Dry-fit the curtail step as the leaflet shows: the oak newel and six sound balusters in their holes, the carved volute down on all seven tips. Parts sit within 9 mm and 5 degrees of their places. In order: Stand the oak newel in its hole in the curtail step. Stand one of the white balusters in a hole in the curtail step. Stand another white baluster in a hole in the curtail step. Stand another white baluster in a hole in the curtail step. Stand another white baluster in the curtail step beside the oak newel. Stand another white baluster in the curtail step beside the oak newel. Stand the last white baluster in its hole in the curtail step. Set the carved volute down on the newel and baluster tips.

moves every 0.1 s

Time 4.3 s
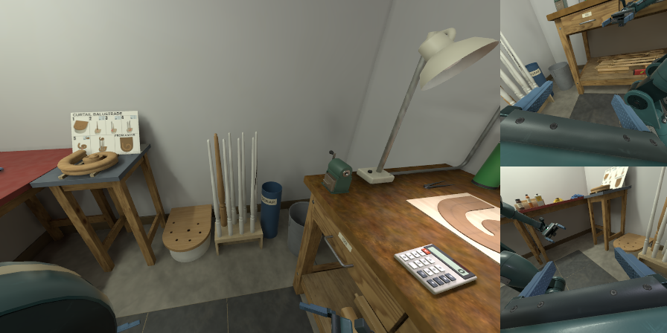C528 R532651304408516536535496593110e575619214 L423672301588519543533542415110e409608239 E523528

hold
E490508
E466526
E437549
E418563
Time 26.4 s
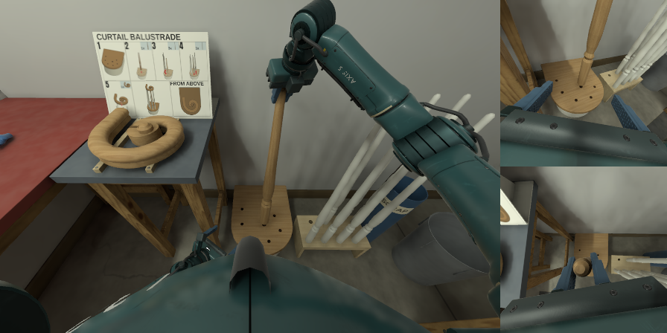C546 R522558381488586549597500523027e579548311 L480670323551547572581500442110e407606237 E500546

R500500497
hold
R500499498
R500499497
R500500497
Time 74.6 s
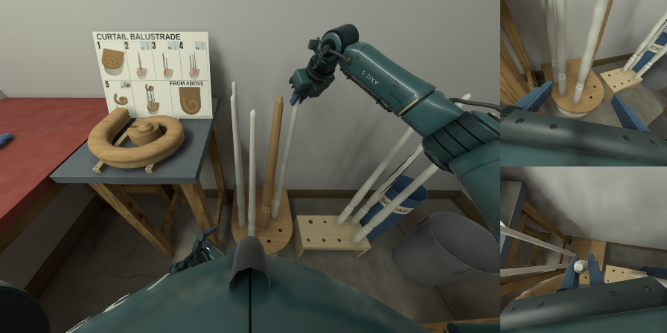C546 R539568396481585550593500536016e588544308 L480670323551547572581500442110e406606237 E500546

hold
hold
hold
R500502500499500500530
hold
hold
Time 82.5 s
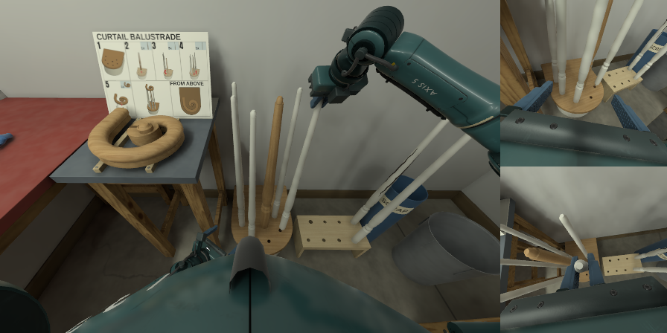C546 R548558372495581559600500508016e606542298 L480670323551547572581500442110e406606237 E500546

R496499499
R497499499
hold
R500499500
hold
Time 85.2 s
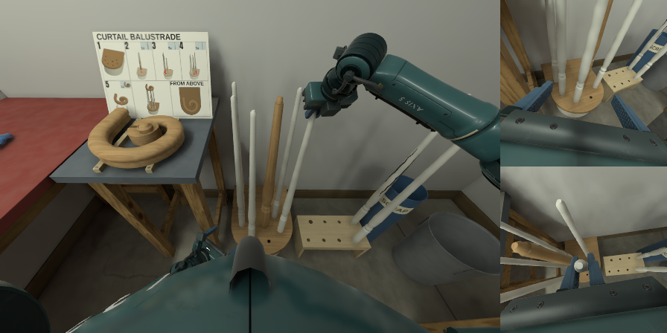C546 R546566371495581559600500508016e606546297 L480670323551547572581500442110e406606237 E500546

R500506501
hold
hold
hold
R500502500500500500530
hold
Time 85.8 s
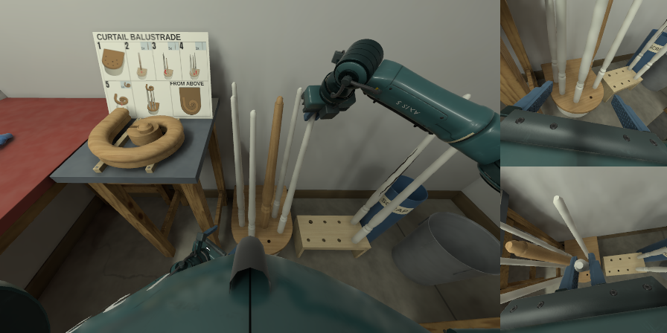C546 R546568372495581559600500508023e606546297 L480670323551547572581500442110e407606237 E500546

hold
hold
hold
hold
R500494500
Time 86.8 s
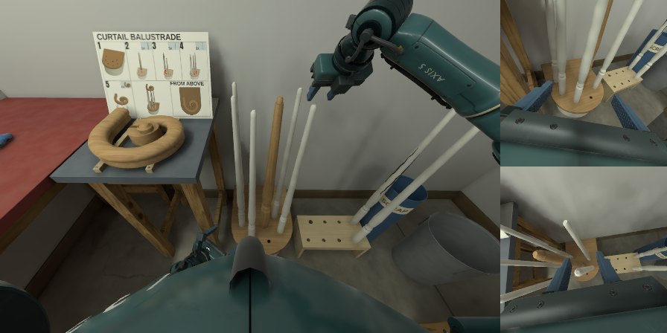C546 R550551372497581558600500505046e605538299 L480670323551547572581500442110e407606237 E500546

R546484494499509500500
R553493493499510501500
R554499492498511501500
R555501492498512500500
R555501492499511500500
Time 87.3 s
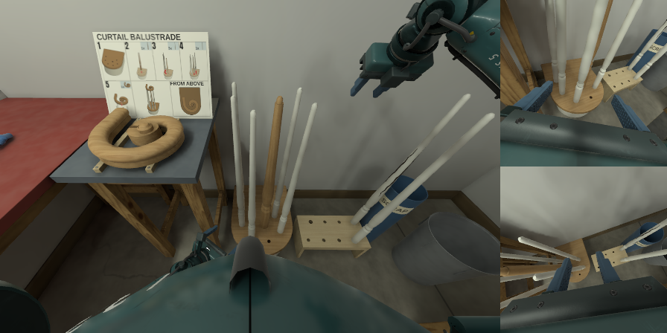C546 R578548367507583556599501485046e617537287 L480670323551547572581500442110e406606237 E500546

R555500492499511500500
R555500492499511500500
R554500492498511500500
R555500492498512500500
R555500492499512500500
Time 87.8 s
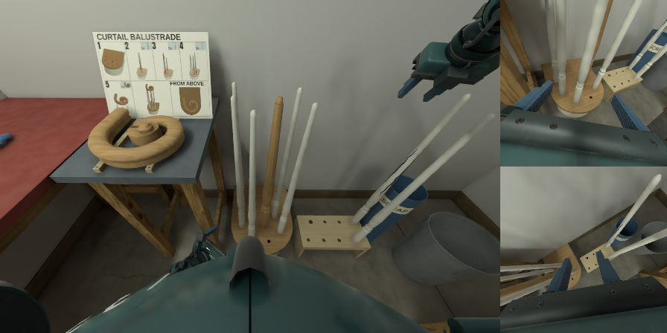C546 R608548363518584551594501465046e625537276 L480670323551547572581500442110e406606237 E500546

R555500492499511500500
R555500492499511501500
R554500492498511501500
R554500492498511500500
R553500492499511499500
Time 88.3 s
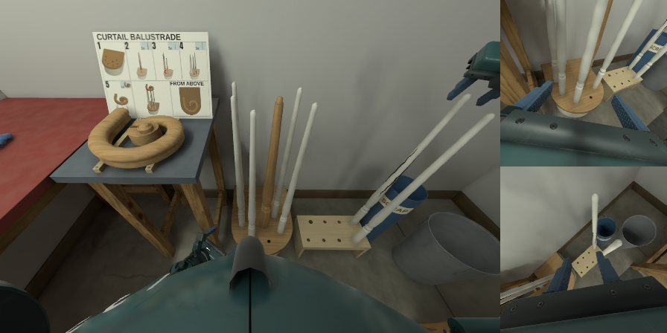C546 R638548358527586544585501447046e628537269 L480670323551547572581500442110e406606237 E500546

R554501491499511500500
R547510492499510500500
R532525495499507500500
R517534498500504499500
R507534499
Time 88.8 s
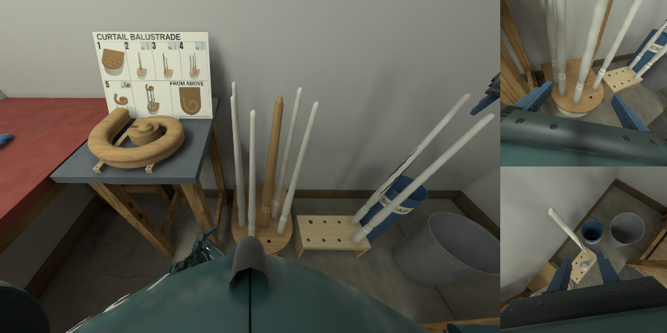C546 R656559355532586539577500436046e630538265 L480670323551547572581500442110e406606237 E500546

R501529500500500500500
R500525500
R499517500
hold
hold
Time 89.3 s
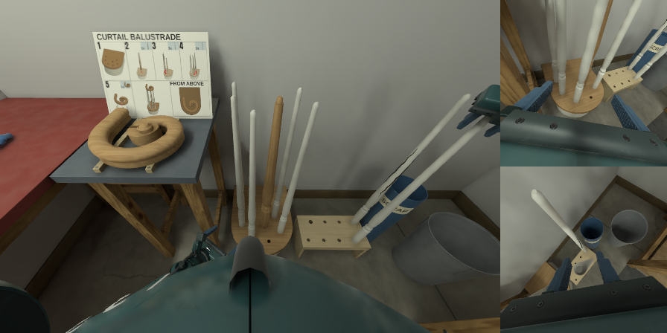C546 R656568355532587539577500436046e631541262 L480670323551547572581500442110e406606237 E500546

R500500500
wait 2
R500500500500500500460
R500500500500500500460
R500500500500500500460
R500500500500500500463
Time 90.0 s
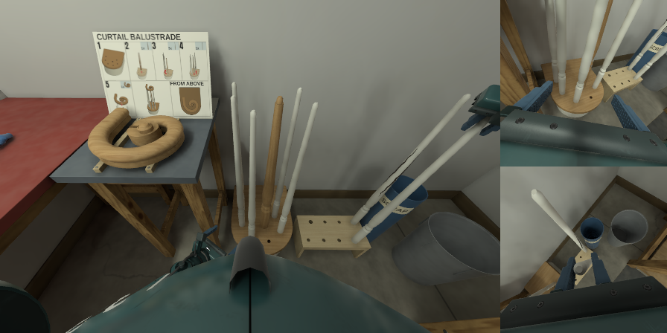C546 R656568355532587539577500436024e631541262 L480670323551547572581500442110e406606237 E500546

hold
hold
hold
hold
R500494500
R500485500e500494503
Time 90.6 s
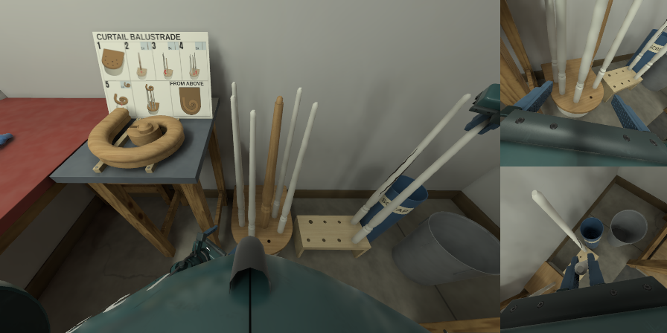C546 R656567355532587538577500436016e631541262 L480670323551547572581500442110e406606237 E500546

R500475500e499491505
R498468500
R489470499
R475476496501499500500
R461484491501497500500
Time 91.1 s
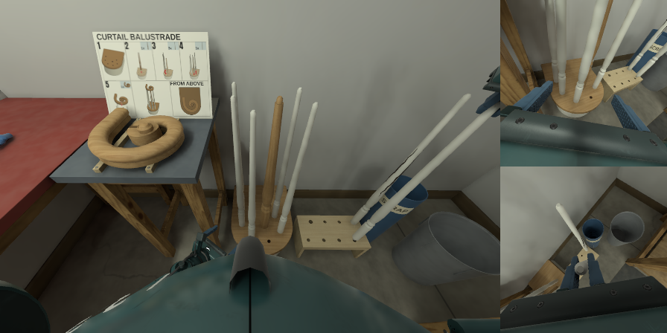C546 R648553354532587539578500437016e630537265 L480670323551547572581500442110e406606237 E500546

R452492486501495500500
R447498486500492500500
R443500490499490500500
R442500495499488500500
R441500498500485500500
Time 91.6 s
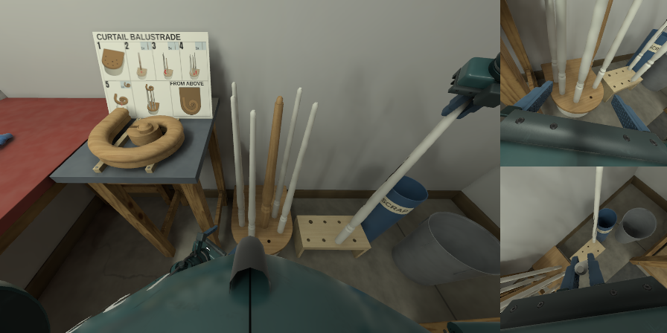C546 R619552349525587544587500452016e631538262 L480670323551547572581500442110e406606237 E500546

R441500500501484501500
R440500500500483501500
R441499500500482500500e494499517
R442499498500482499500e492498519
R441499496500482500500e492500520
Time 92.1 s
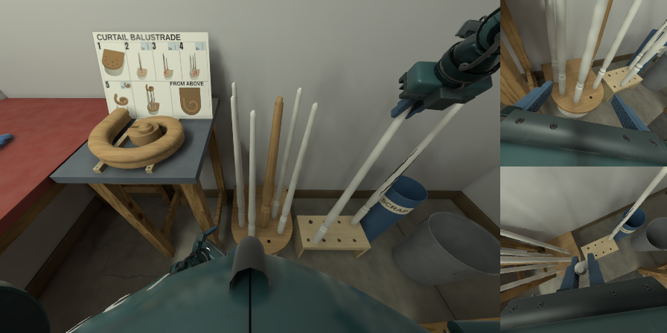C546 R587553349510586550598500482016e628538270 L480670323551547572581500442110e407606237 E500546

R441499495500482501500e489500522
R442499495500483500500e486499525
R442499498501484500500e482500529
R442499499500485500500e478499532
R442499501500487500500e474498532
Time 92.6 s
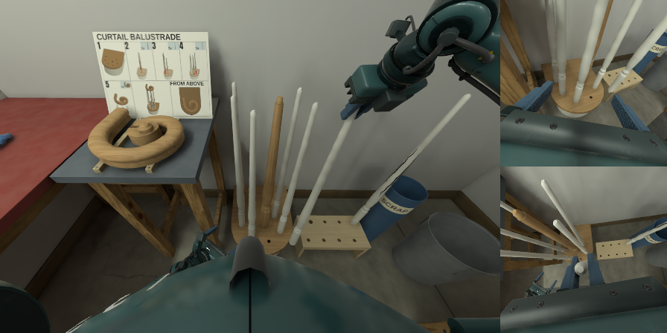C546 R556553347494587550599500512016e619538284 L480670323551547572581500442110e406606237 E500546

R447500502500490500500
R455502505500492500500
R464505507500494500500
R472508508
R479508508500498500500
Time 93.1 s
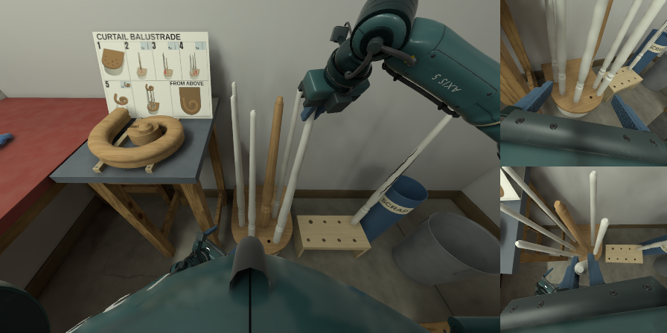C546 R535556351489586549597500523016e606538298 L480670323551547572581500442110e406606237 E500546

R485507507
R488504506
R490503505
R493501505
R495500504
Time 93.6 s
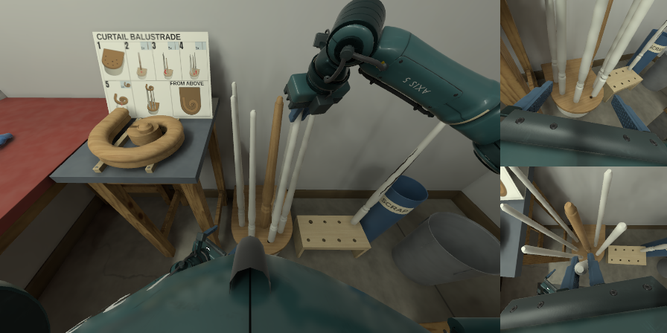C546 R530558354488587548597500524016e601539302 L480670323551547572581500442110e406606237 E500546

R495500502500499500500
R496499502
R497499502
hold
hold
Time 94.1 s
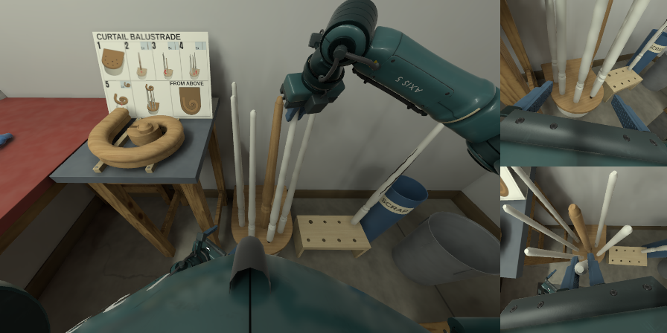C546 R528558355488587548597500525016e599539303 L480670323551547572581500442110e406606237 E500546

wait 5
R500500499
R500502499
R499502499
R499502500
R499502500
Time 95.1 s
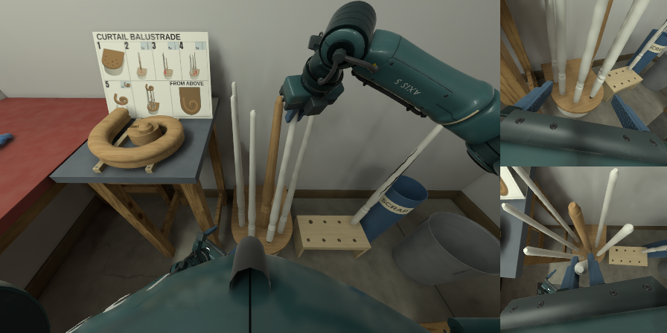C546 R528559355488587548597500525016e599539303 L480670323551547572581500442110e406606237 E500546

R499502500
R499502499
R500502499
R500503499
R500503500
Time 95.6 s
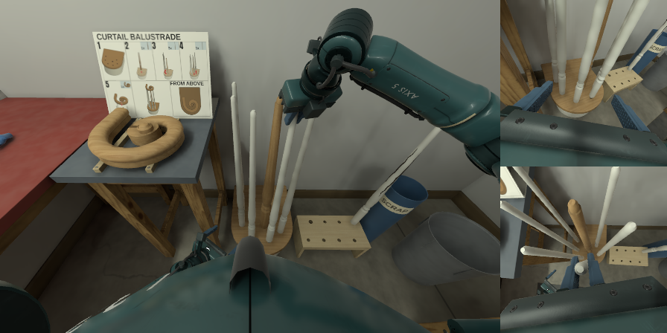C546 R527561355488587548597500525016e600540303 L480670323551547572581500442110e406606237 E500546

R500504500
R500504500
hold
hold
hold
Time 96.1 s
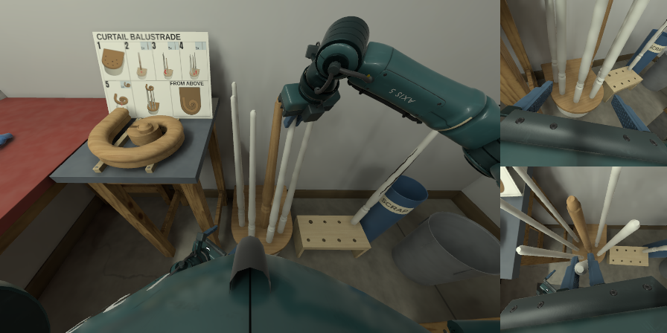C546 R527563355488587548597500525016e600541302 L480670323551547572581500442110e406606237 E500546

R500505500
R500510500
R500513500
R500511500
R500506499
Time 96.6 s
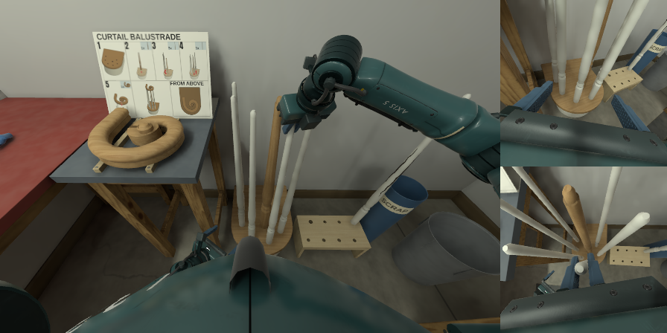C546 R527568355488587549597500525016e600544302 L480670323551547572581500442110e406606237 E500546

hold
hold
R500501500
R500501500500500500540 L501498501500500500462
R500501500500500500540 L502490503
R500500500500500500540 L504480505498501501500
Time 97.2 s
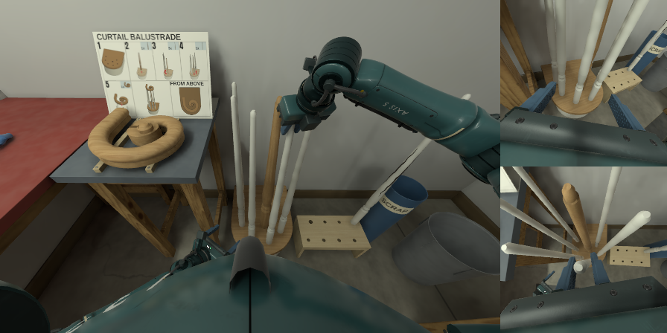C546 R527568355488586549597500525031e600544302 L481667324551547572581500442094e405605239 E500546

R500493500500500500540 L506468507497502503500
R500485501500500500536 L507459509496502504500
R500475500 L508454510495502504500
R500468500 L509450510494503504500
R500466500 L509448510494503503500
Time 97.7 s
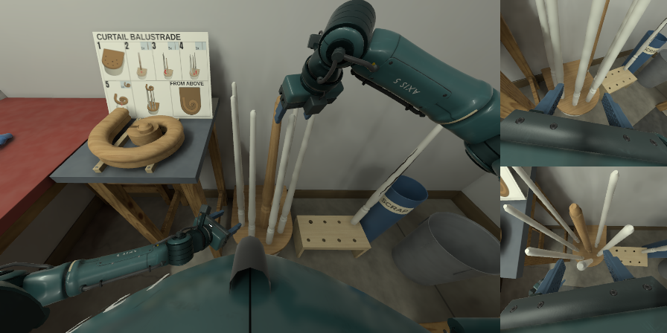C546 R527557355488586549597500525072e599539303 L485643329550557565579501438072e392591263 E500546

R500469500 L508449509494502503500
R500476500 L507448508494500504500
R500483500 L505447507493499504500
R500491500 L503447505493499504500
L501447503493498504500e502477524
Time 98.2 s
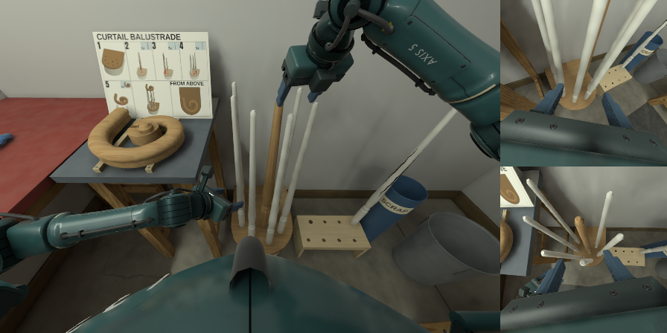C546 R527547355488586549597500525072e597533304 L487615333545568558579500438072e389575280 E500546

L499447502493496504500
L498447500493495504500
L496447499493495504500
L494448499492494505500
L491448502492493505500
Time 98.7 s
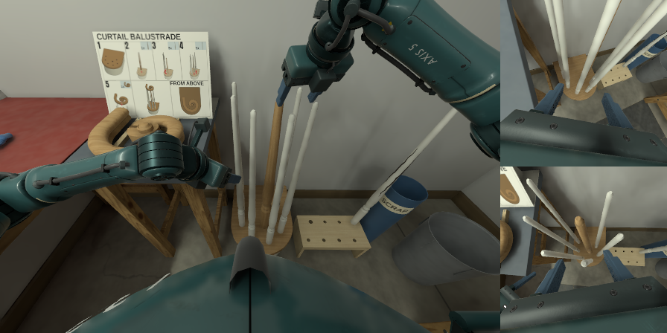C546 R527547355488586549597500525072e597533304 L485586333534579552584500446072e393562292 E500546

R498500501 L485451505493492504500
R490500503500501500500 L474457511494490503500
R481500507500503500500 L464465516495488502500
R469500511501505500500 L457477522497488501500
R459500514502505500500 L453487525499488501500
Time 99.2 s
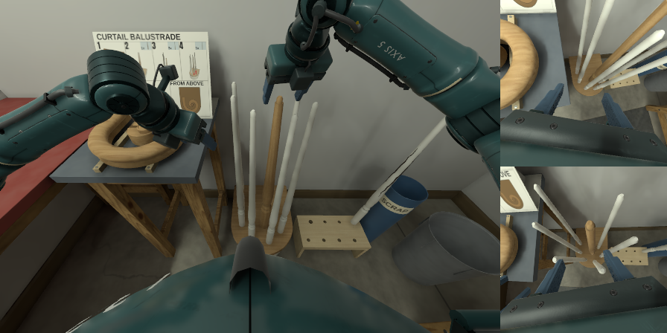C546 R517547359490586550598500520072e589532308 L467568341520584550593500464072e390548294 E500546

R453500516502506500500 L451495526500487501500
R450499517502506501500 L450498527501487500500
R450499516503506501500 L450500527501488500500
R450500516503507500500 L450500527501488500500
R450501517503507500500 L450500526501488500500
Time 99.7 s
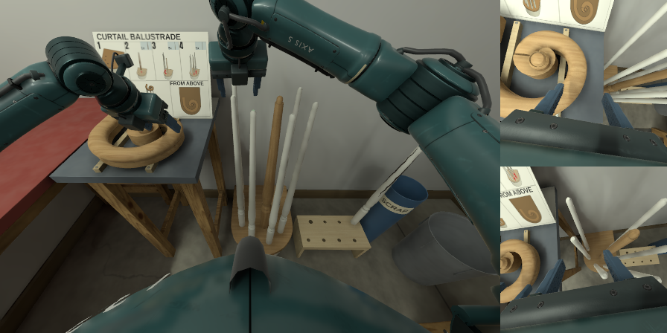C546 R491547368497584554600499508072e562527314 L441567356508584554599500486072e381547284 E500546

R450504516502506501500 L451500526501488500500
R454514513502505501500 L451500526501488500500
R460526510502503501500 L451500526501488500500
R471536507 L454500524501489500500
R481538503501501500500 L460500521501490500500
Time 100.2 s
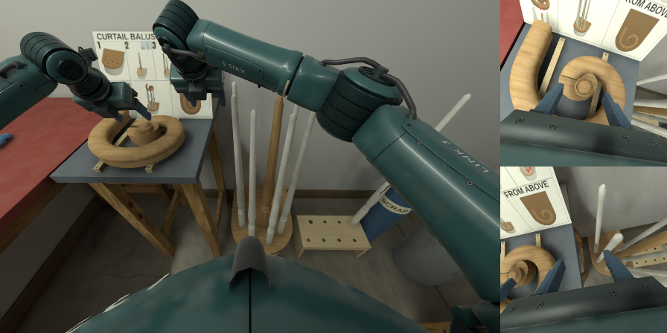C546 R470559373500583556600500501072e538529312 L415567370496583555600499508072e378546280 E500546

R488532501 L469500517501492500500
R492521500 L479499511500495500500
R496511500 L490499505
hold
L500500500
hold
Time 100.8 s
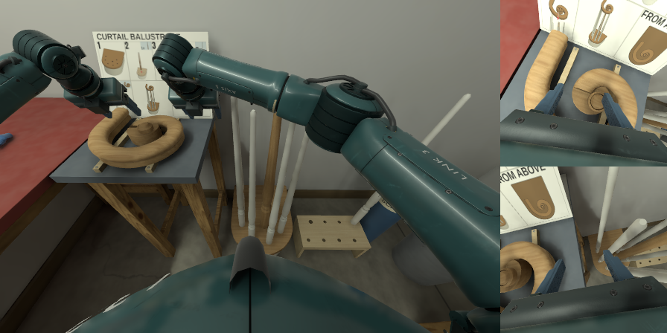C546 R467567373500583556600500500072e535534312 L407567374493583555599500514072e378546280 E500546

hold
B500504500
B500511500
B500519500
B500525500
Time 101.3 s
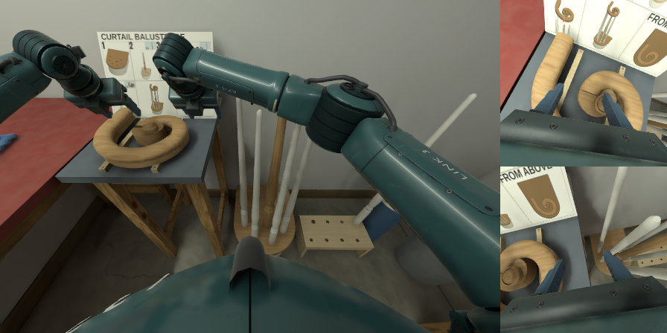C546 R467567373500583556600500501072e536534312 L407567374493583555599500514072e379546280 E500546

B500530500
B500532500
B500533500
B500531500
B500527500
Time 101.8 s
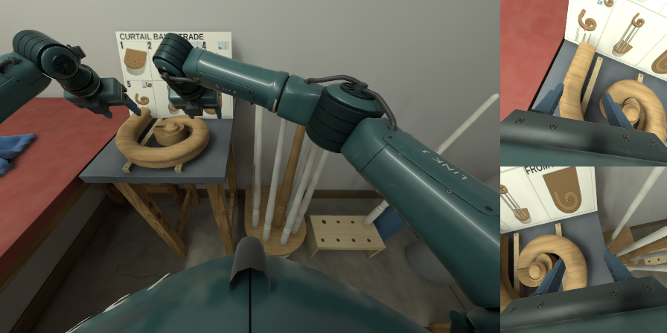C546 R467567373500583556600500500072e536534312 L407567374493583555599499514072e380546280 E500546

B500521500
B500515500
hold
hold
hold
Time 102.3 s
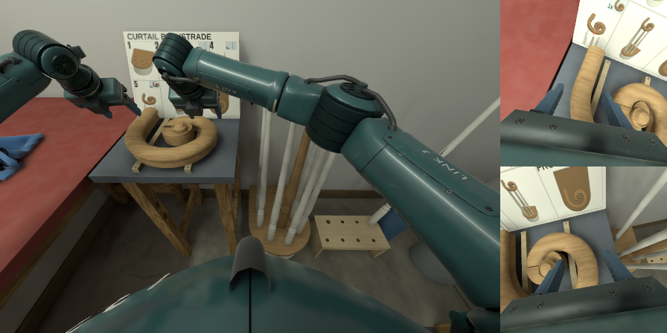C546 R467567373500583556600500500072e534534312 L407567374493583555599500514072e378546280 E500546

hold
hold
hold
hold
R499508499 L500508500
R498516499 L500517500
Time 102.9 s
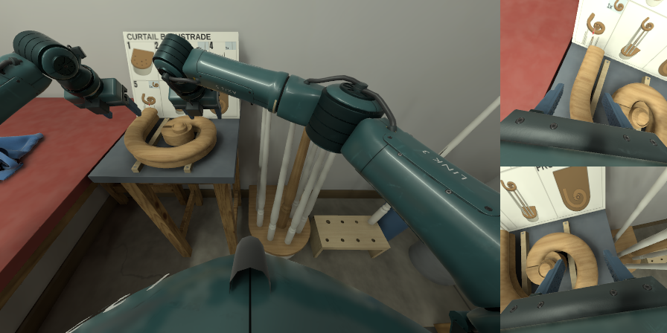C546 R467568373500583556600500500072e535534312 L407568374493583555599499514072e378546280 E500546

R499521499 L499524500
R499523499 L499526500500500501500
R500524499 L499526500
R500523500 L500524501
R500520500 L500520500
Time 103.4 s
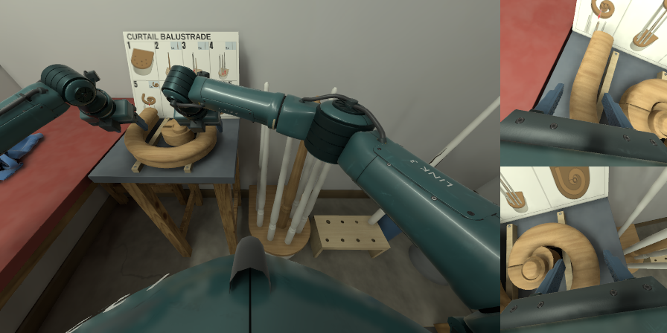C546 R467580373500583556600500500072e535541312 L407581374492583555599500514072e377550278 E500546

R500515500500499501500 L500516500
R500508499 L500509500
R500502500500500500500
hold
hold
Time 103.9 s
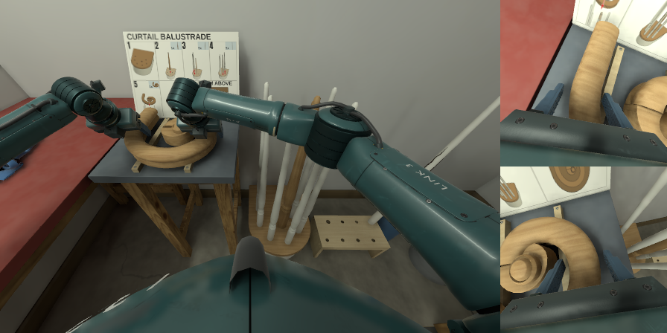C546 R467584373499583556600500501072e536543312 L407586374492583555599500514072e377552277 E500546

R500500500500500500460 L500500500500500500460
R500500500500500500460 L500500500500500500460
R500500500500500500460 L500500500500500500460
R500500499500500500460 L500500500500500500460
R500500500500500500460 L497500500500500500460
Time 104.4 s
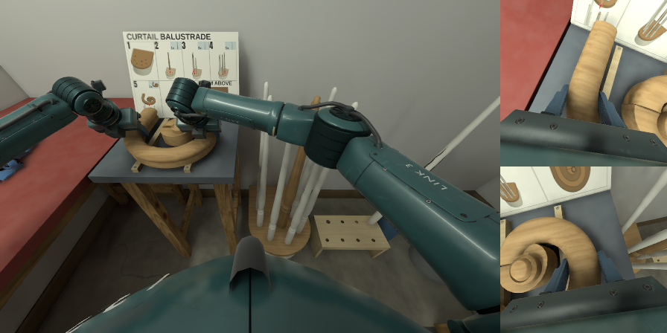C546 R466584373499583556600501501052e536543312 L408586374493583555599500513052e377552277 E500546

R501500500500500500490 L497500500500500500490
R501500500500500500490 L497500500500499500490
R501500500500500500490 L497500500500499500490
L497500499500500500500
hold
R501499500 L497499499
R501492500 L497492499
R501483500 L497483499
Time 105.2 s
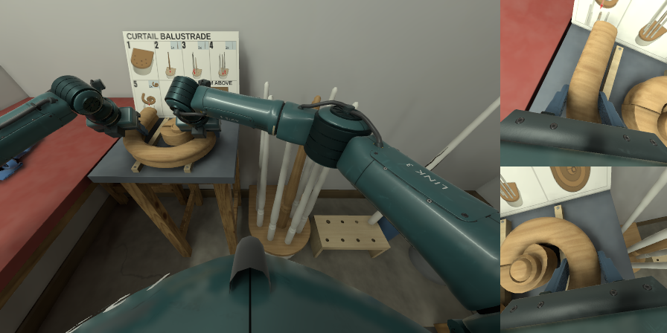C546 R466583372499583556600500501052e536542312 L408585374492583555599500514052e378552277 E500546

R502473501 L498473500
R503468500 L500467499
R504462501 L501462499
R505457501 L502456500
R506450501 L503450500
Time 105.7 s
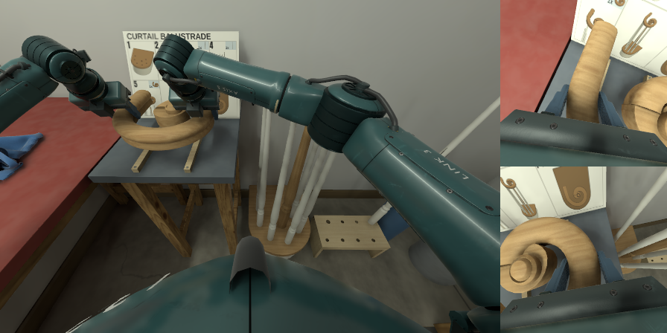C546 R467565373499583556600500501052e536534312 L409567374492583555599500514052e379547281 E500546

R508446500 L505445499
R514445501 L511445499
R521449502 L518449500
R533458503 L530458502
R543468504 L540468503
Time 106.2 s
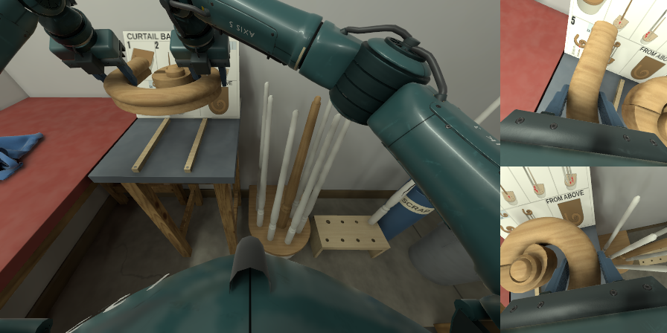C546 R478542373499583556600500501052e541521311 L419543375491583555599501515052e386538291 E500546

R551481505 L548480504500501500500e524486523
R553490505500500500500 L551490504
R554496504 L552496504
R554497504e545509500 L552498504
R554498504 L552498504
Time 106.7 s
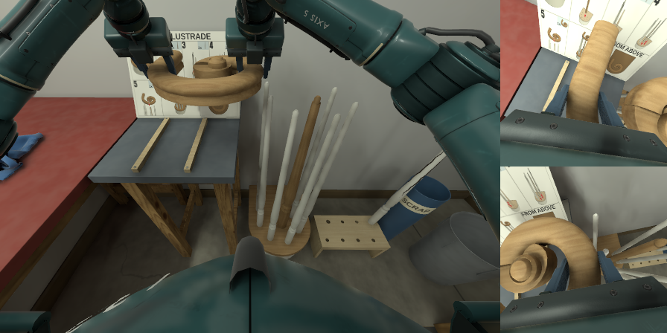C546 R505539376499583556600500501052e565522313 L447540377491584554599501515052e401533303 E500546

R554498504 L552497504
R554498504499500500500 L552497504
R554498504 L552498504500502499500
R554498504 L552498504
R553498504 L551497504
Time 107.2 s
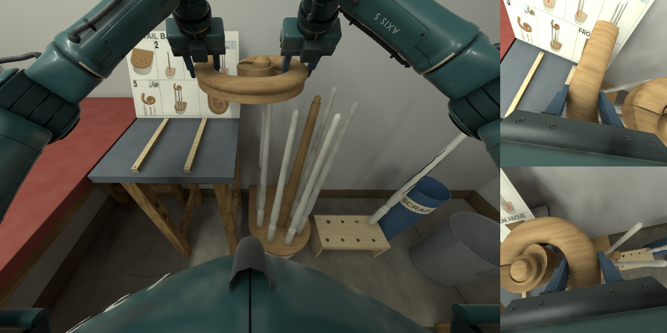C546 R533539378500583555600500501052e586526308 L474541379491584553599501515052e421530312 E500546

R552498504 L550498504
R550499503 L548499503
R546500502 L544499502
R543500501 L541500502
R541501501 L539501501
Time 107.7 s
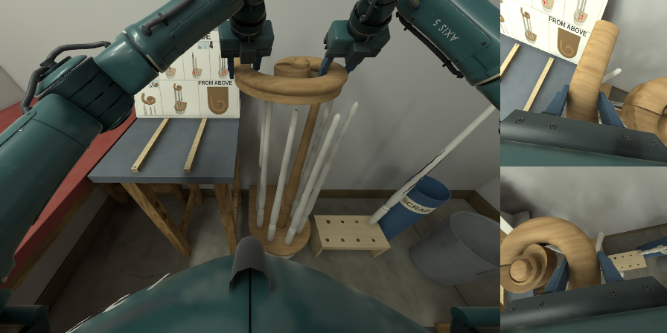C546 R558541380500583555600500501051e601530301 L499542381491584554599501515052e443527315 E500546

R538502500 L536501500
R535502499 L533501500
R531501499 L530501500
R525500499 L523500500
R518500499 L516499500
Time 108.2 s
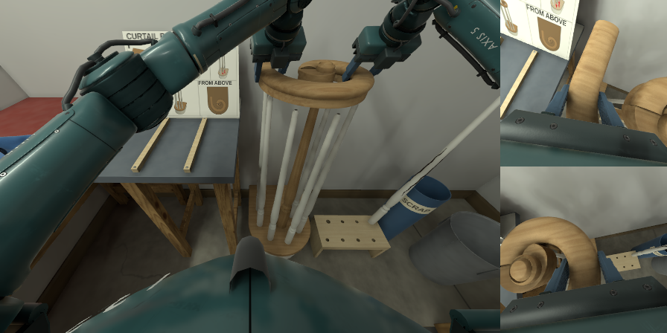C546 R573543380500583555600500501051e610532294 L515544381491584554599501515052e459525313 E500546

R509498499 L508498499
R504497500
hold
R501497500500500501500
hold
L499496500
hold
L499497500
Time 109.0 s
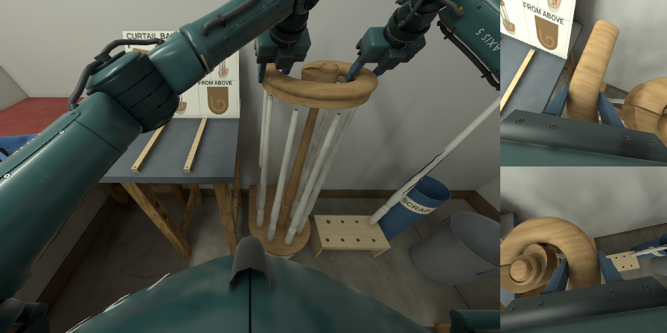C546 R575543380500584555600500501051e611533293 L516545380491584554599501515052e462525312 E500546

R501501499 L499500500
R501504499 L499503500
R501506500501500501500 L499505500501502500500
R501506500 L499505500
R501506499 L500505499
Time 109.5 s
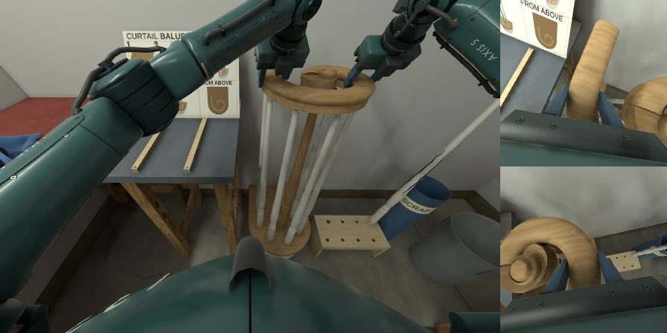C546 R575547380500583555600500500051e612534292 L516548381491583554599501515052e461527312 E500546

R501504499 L500504499
R501503500 L499503500
R500503500 L499503500
R500504500 L498503500
R500503499 L499502499
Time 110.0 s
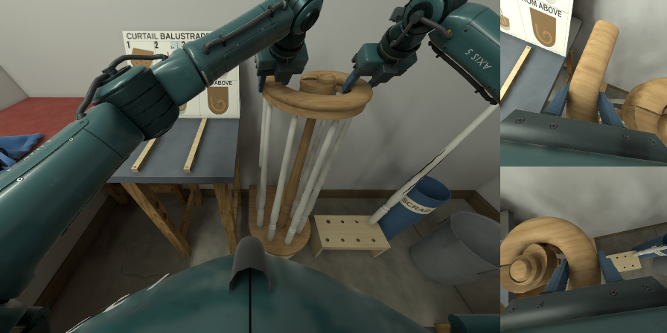C546 R575550380500583555600500500051e613536292 L517551381491583554599501515052e461529313 E500546

R500501499 L499500499
hold
R500497500
hold
L499497500
R500500500501499501500 L499499500
R500503500 L499502500
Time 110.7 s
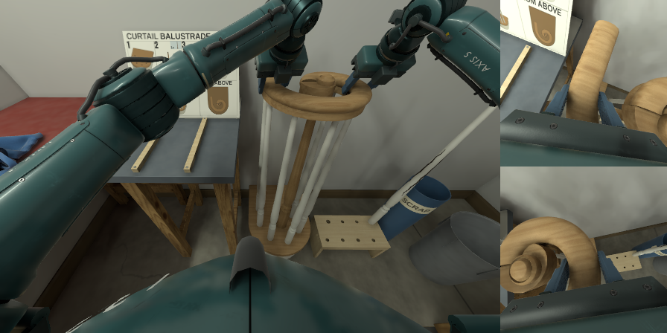C546 R575551380500583556600500500051e613537291 L517552381491583554599501515052e460530313 E500546

R500504499 L499504499
R500503499 L499503499
R500501499
L499499500
hold
hold
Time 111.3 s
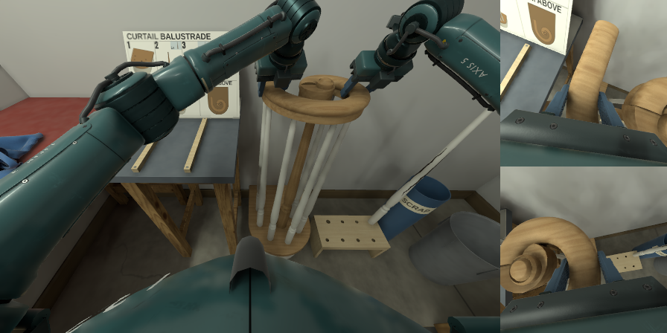C546 R575553379500583556600500500052e614538291 L517554381491583554599501515052e460531314 E500546

R501500500500499501521 L499499500501501500520
hold
hold
hold
hold
hold
